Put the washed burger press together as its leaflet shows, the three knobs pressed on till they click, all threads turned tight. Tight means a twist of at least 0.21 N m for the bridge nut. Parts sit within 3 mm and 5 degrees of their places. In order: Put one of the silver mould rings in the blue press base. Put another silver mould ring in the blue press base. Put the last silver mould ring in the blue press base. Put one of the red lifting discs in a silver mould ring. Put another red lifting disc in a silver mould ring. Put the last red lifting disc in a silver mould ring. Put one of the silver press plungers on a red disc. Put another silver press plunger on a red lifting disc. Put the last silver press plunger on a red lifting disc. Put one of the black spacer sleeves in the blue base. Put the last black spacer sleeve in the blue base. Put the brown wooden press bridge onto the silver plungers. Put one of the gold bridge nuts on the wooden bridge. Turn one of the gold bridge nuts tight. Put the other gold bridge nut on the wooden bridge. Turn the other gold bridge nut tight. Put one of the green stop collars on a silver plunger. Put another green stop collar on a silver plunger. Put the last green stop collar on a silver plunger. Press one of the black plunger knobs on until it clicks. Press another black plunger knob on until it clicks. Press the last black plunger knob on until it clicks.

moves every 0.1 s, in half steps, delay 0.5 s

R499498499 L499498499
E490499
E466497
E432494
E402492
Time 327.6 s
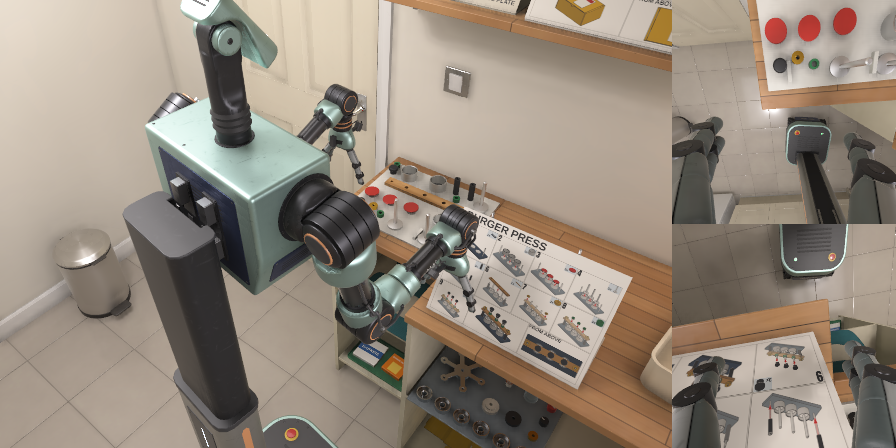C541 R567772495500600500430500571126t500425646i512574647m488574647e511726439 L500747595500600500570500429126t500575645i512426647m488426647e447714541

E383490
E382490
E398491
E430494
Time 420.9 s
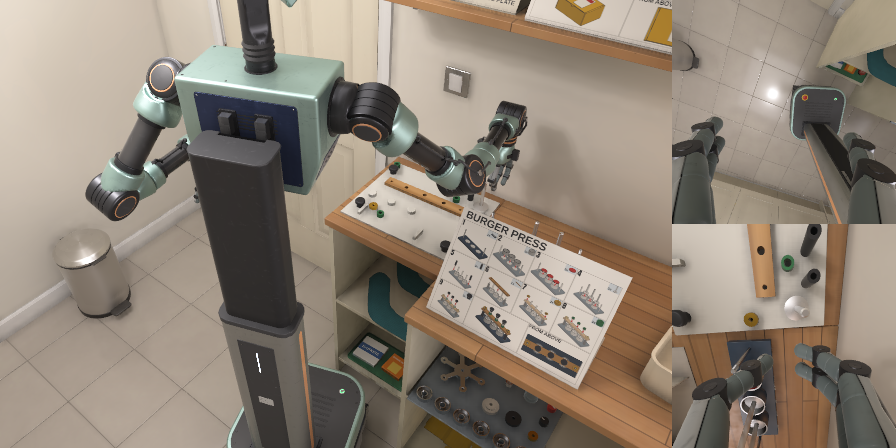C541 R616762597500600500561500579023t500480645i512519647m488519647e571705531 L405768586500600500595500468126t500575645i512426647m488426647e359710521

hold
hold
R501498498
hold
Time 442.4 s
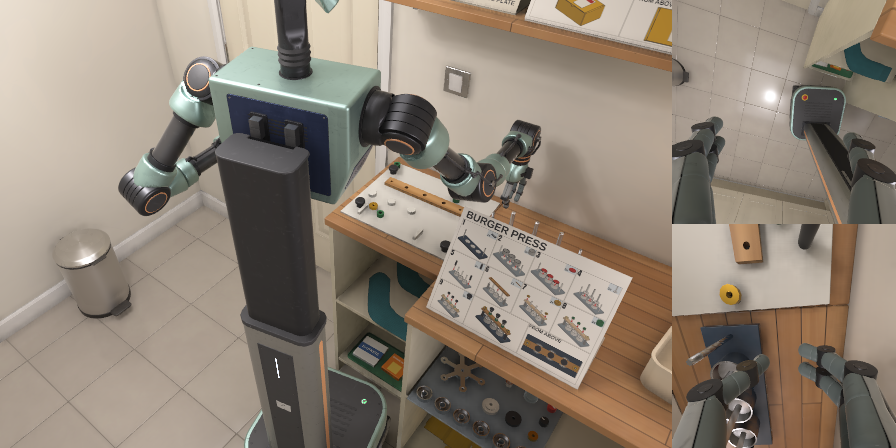C541 R628775589500600499562500578031t500476645i512524646m488523647e579709527 L431768585500600500591500458126t500575645i512426647m488426647e378710525

B496502543
B495503553
B494503553
B495503548
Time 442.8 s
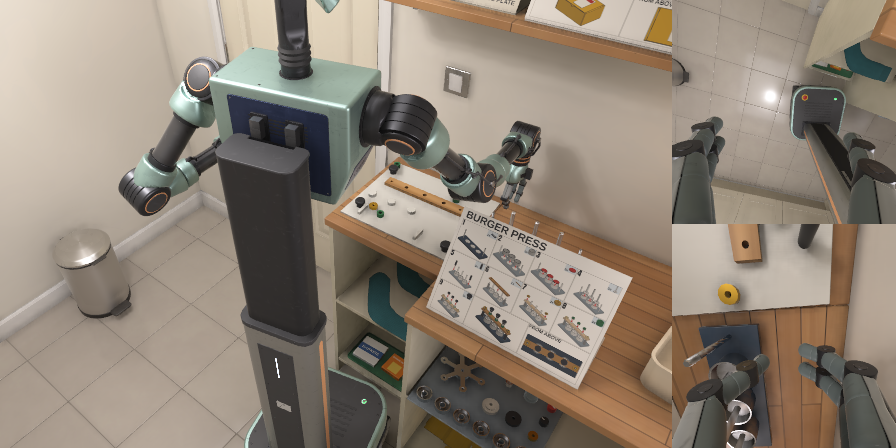C541 R628775590500600500562500579031t500476645i512524646m488523647e579709527 L431768584500600500591500458126t500575645i512426647m488426647e378710525

B497502532
R503500499 B499501515
hold
hold
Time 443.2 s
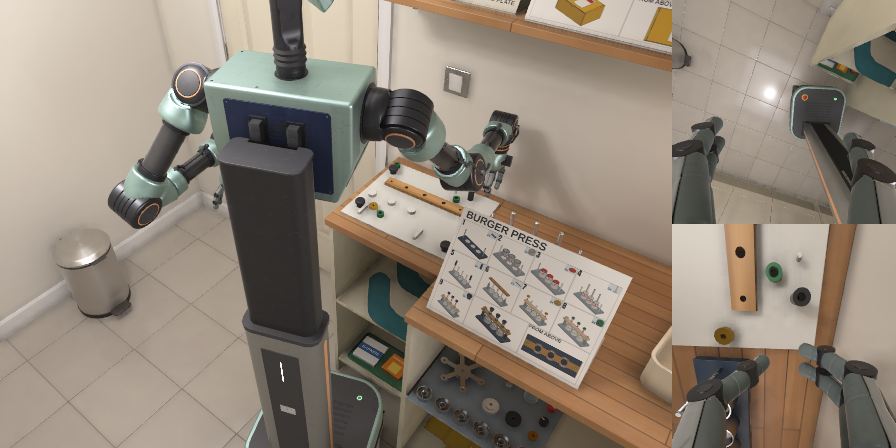C541 R614775608500600500551500586031t500476645i512524646m488523647e575709538 L419768577500600500596500471126t500575645i512426647m488426647e375710513

hold
hold
hold
hold
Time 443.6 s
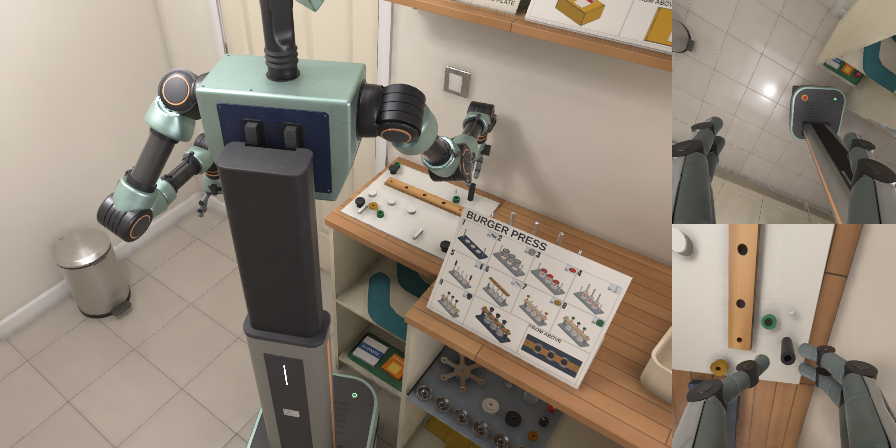C541 R603775619501600500543500590031t500476645i512524646m488523647e569709547 L412768571500600500598500479126t500575645i512426647m488426647e373710502

hold
hold
R507516497
R511534498t500503500i500496500m500496500
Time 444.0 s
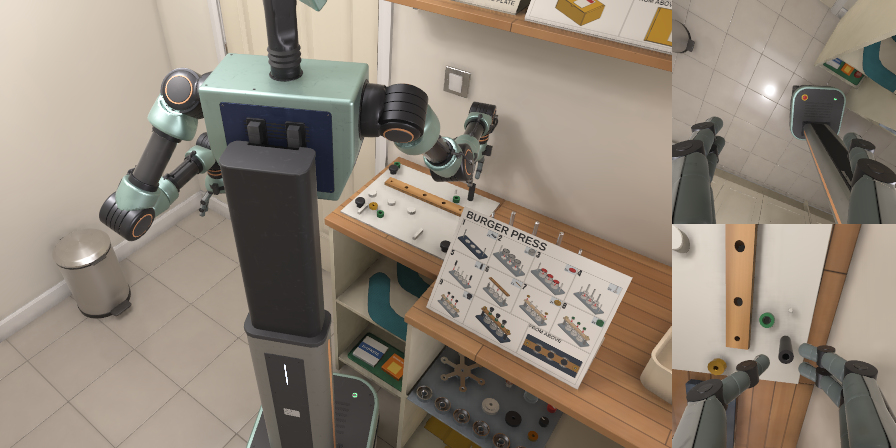C541 R604775619500600500544500590031t500476645i512524646m488523647e570709547 L413768572500600500598500478126t500575645i512426647m488426647e373710502

R507540497t500504500i500495500m500495500
R501534498m500495500
R499518497t500504501i500495500m500495500
Rt500504501i500495500m500495500
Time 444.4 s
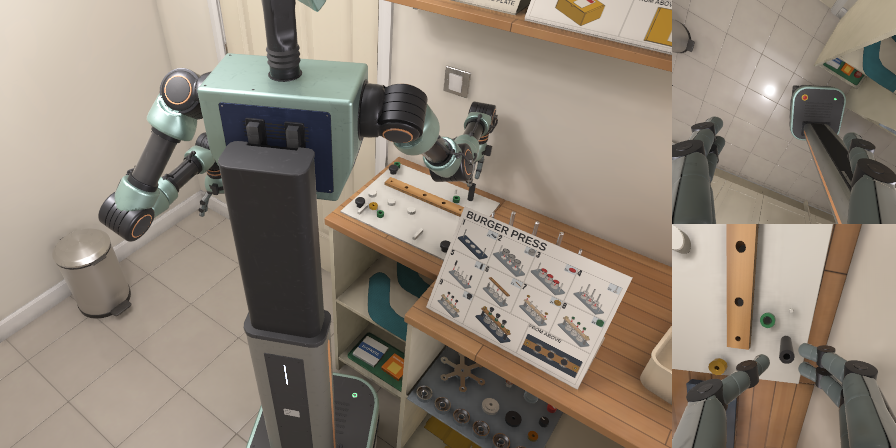C541 R604775619500600500544500590031t500476645i512524646m488523647e570709547 L412768572500600500598500478126t500575645i512426647m488426647e373710502

R498500496t500504500m500495500
Rt500505500i500495500m500495500
Rt500505500i500495500m500495500
Rt500505500i500495500m500495500
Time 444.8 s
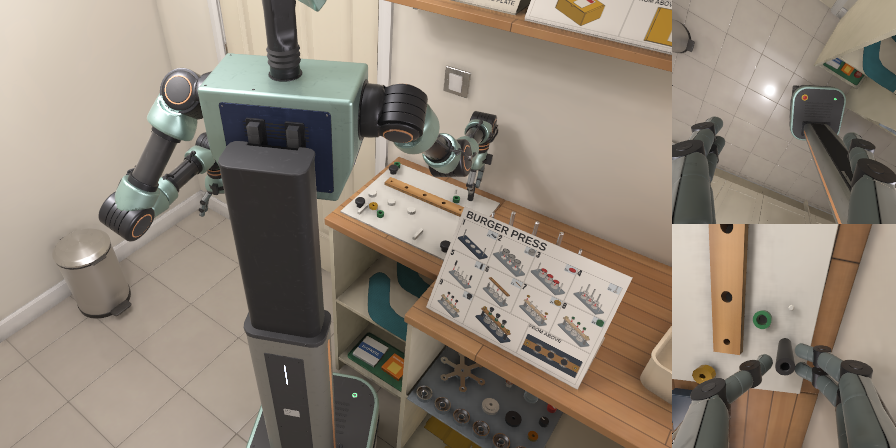C541 R606783618500600500544500590024t500479645i512520646m488519647e569707550 L413768572500600500598500478126t500575645i512426647m488426647e373710502

Rt500502499i500499499m500498499
Rt500504497i500497498m500496498
Rt500508496i500495497m500494497
Ri500495498
